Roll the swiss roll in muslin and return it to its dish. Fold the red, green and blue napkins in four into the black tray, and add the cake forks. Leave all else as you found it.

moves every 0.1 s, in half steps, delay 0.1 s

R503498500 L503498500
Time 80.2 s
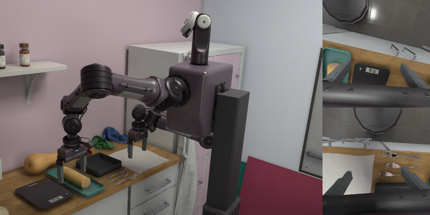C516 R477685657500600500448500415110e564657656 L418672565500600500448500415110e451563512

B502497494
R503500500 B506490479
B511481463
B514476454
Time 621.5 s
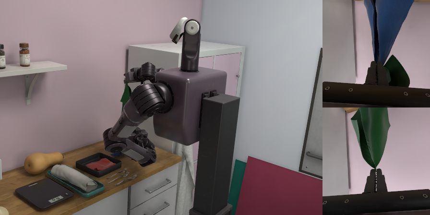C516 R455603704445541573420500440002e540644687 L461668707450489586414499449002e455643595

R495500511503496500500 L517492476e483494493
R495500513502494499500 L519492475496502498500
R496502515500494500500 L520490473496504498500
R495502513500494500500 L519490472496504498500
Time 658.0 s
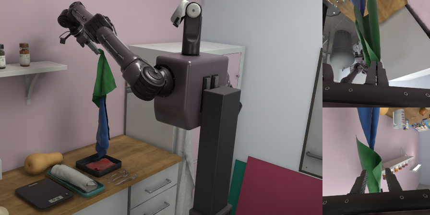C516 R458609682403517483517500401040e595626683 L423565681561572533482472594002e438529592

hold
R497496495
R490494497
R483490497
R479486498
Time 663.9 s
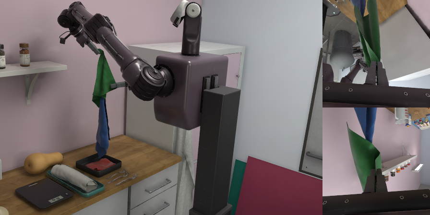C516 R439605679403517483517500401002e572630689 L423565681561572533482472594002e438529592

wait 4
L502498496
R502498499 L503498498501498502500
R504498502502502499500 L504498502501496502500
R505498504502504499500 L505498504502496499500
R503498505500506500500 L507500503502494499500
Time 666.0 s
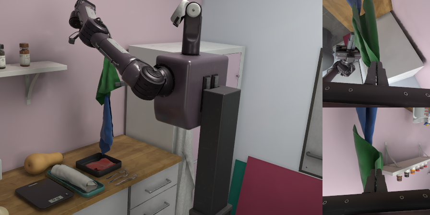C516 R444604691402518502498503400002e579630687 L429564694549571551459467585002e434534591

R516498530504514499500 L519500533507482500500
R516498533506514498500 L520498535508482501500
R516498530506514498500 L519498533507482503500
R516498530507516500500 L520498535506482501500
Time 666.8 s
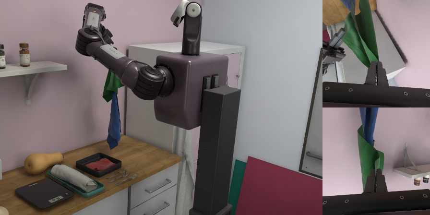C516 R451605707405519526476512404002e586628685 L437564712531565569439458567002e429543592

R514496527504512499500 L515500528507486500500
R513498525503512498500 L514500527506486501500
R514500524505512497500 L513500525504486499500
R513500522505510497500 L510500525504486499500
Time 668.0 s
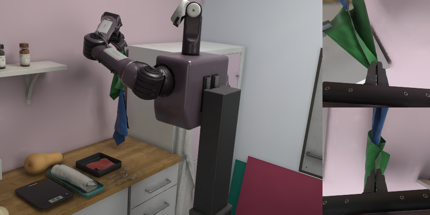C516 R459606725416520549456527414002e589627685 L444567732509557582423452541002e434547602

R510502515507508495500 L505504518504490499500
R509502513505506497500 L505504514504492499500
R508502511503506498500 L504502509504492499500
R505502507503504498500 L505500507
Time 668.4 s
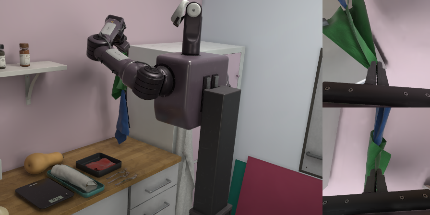C516 R461607729419521555452532418002e590626685 L446568737503554584419452534002e437549605

R504500502 L504500502
R503498500502502499500 L500500497500498500500
L499498496
R501498494
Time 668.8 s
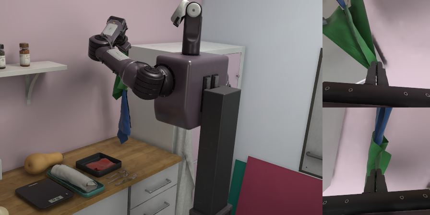C516 R462607731421521557451534420002e590626686 L446569739501553585418452531002e438549607

hold
hold
hold
hold
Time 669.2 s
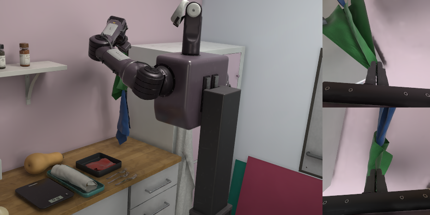C516 R462607731421521558451534420002e590626686 L446568739501554584418452531002e438549607

hold
L501498494
hold
hold
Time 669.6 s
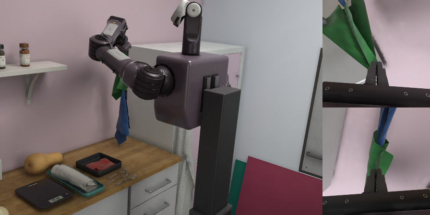C516 R462607731421521558451534420002e590626686 L446568739501554584418451531002e438549607

hold
hold
R502498499 L503498498
R503498500 L506500501
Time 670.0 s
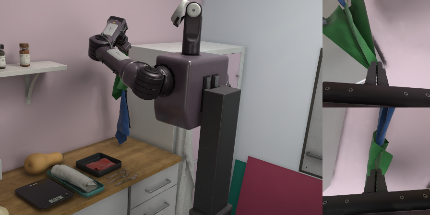C516 R462607731421521558451534420002e590626686 L446568739501554584418452531002e438549607

R506500501502502499500 L508502504
R508500504503504498500 L512504506
R509500506502504496500 L513506508
R509500506502504496500 L511506509
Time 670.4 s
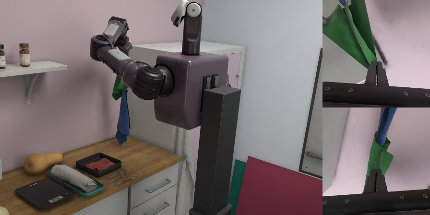C516 R463607732422521559450535421002e591626686 L448569740501554584418452531002e440549609

R508500504503504498500 L514506510
R508502504504504495500 L513508508
R507502503504504495500 L508508504
R504502499505502497500 L506510501
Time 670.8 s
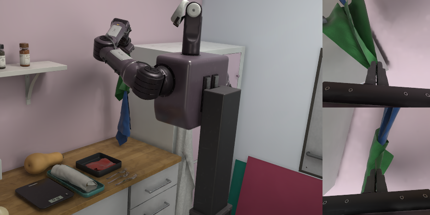C516 R465608734424523561449538423002e591625686 L450571744501554584418452531002e442550611

R503504498505500497500 L502510496e504502502
R500506497504500495500e501494509 L499512491
R499508496504498495500 L498514490
R499508496503498493500 L495516489
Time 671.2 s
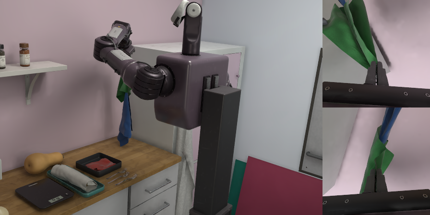C516 R466609735426523563449542425002e592624687 L451574744501553585418451531002e442551611

R502510496503498493500 L495516489
R502510496505500494500 L494518487
R499510496505500494500 L492518486
R499510496504500492500 L493516483500500503500
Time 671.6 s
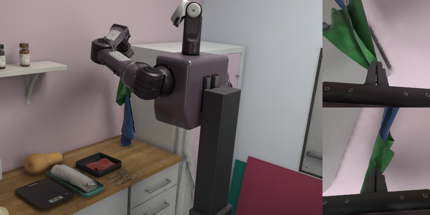C516 R466612735426525563453547425002e593622688 L449579742501554584418452531002e438554609

R499510496504500492500 L490516482
R499510496504500492500 L489518481498500501500
R498512497503500493500 L488520479497500502500
R498512497503500493500 L487520478498498504500
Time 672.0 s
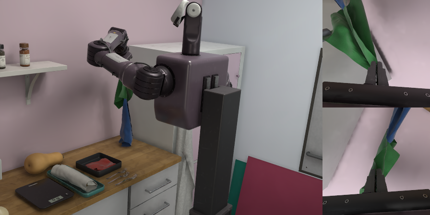C516 R465615735427527563455551426002e592622689 L447582740500554584419451532002e436555607

R497510495505500494500 L488518479498498504500
R497510495505500494500 L487518478498500504500
R499510496504500492500 L486518476498500504500
R498510494504498492500 L484520474497498502500
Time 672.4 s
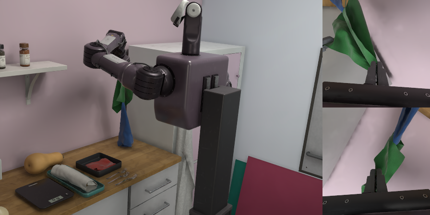C516 R464617735429529564458555428002e591622690 L444587736498556583420449532002e433557604

R497510495504498492500 L486520476495498503500
R498510497504500492500 L484520477496498505500
R498510497504500492500 L486520476496500505500e492500489
R498512497504500492500 L484520474496500505500
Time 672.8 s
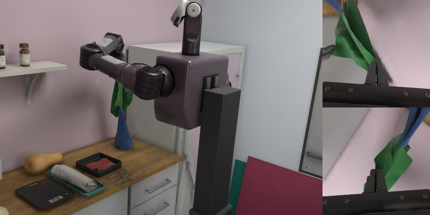C516 R464620734430532564462560429002e591621691 L441592732495558581421448533002e430558601

R497512495504500492500 L484518474496498505500
R497508495506500491500 L484520474496498505500
R497510495506500491500 L486520476496498505500
R498510497504500492500 L486520476496498505500
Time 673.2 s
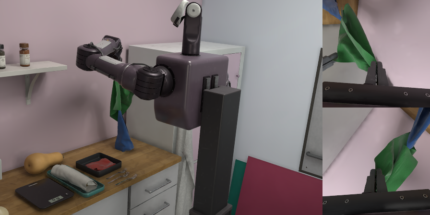C516 R463623734432534565466564431002e589621692 L437597727492561579423446534002e427558598

R499510498503500490500 L487520478495500506500
R499510496505500489500 L488520479493500505500
R499508496504498492500 L489520478495498503500
R499508498504498492500 L489520478496498505500
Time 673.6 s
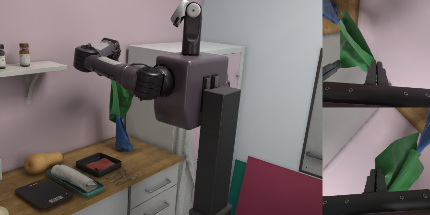C516 R462626734435536566471569434002e587621693 L434602723489563577425444536002e426559596

R499510496505500489500 L489520481496498505500
R499508496505500489500 L490520482495498506500
R499508498505498489500 L489522481493498507500
R499508498505498489500 L491522480493498507500
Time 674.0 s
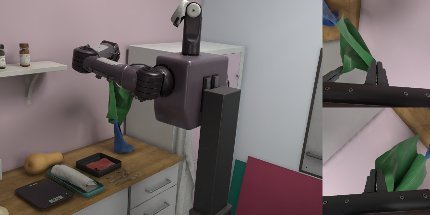C516 R462628735437539567477573436002e586620694 L431607719485566574427442537002e425560594

R499508498505498489500 L491522480493498507500e502496503
R499508498505496489500 L489522478493496507500
R499508496504496488500 L491520477493496507500
R499508496504498488500 L492520479491496509500
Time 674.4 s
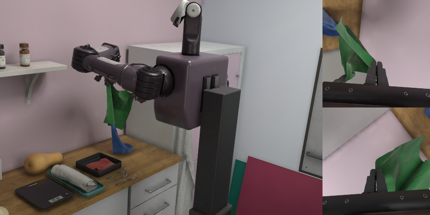C516 R461630735439542567484577438002e585620695 L429612715480569570429441539002e425559594

R499508498504498488500 L491520480491496509500
R499508498504496488500 L491520480491498509500
R499506498505496489500 L495520482491498509500
R500506497505496489500 L497520482493496507500
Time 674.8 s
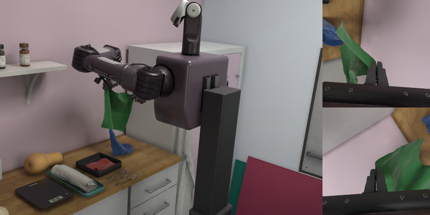C516 R461633735441546567493579439002e583620696 L427617712474572565432439541002e425559594

R502508496504496488500 L497520482493496507500
R500508497504496488500 L499520484493498507500
R500508497505496489500 L500520486495498506500
R499508496505494489500 L502520489496498505500
